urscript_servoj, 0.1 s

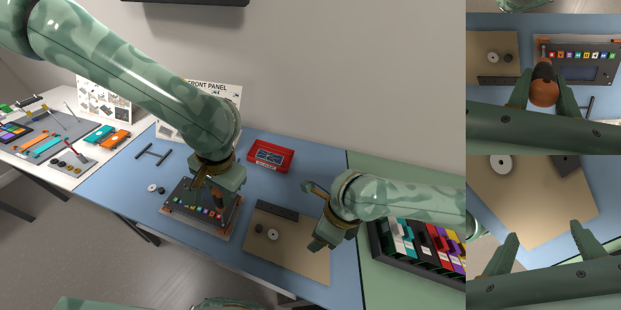R joints 78 55 -95 135 100 -101 56, 318 -207 96, -1 -1 -100, 83 -56 -1, 73. L joints 132 16 -123 124 129 -64 80, 340 59 217, 0 0 -100, 47 88 -1, 31. Torso joints 354. Base. Camera 140 7 572, 69 7 -72, 10 -100 0
servoj([1.3678, 0.9677, -1.6658, 2.3499, 1.7511, -1.7581, 0.9831]) # right
rq_move(85) # right
servoj([2.3040, 0.2763, -2.1489, 2.1575, 2.2500, -1.1246, 1.4005]) # left
rq_move(183) # left
set_torso([0.354])
set_base([0.000, 0.000, 0.0000])

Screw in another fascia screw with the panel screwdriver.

servoj([1.3672, 0.9696, -1.6655, 2.3512, 1.7499, -1.7571, 0.9822]) # right
servoj([2.3992, 0.2129, -2.2378, 2.1627, 2.2987, -0.9949, 1.8112]) # left
rq_move(255) # left
set_base([0.000, 0.000, -0.0006])
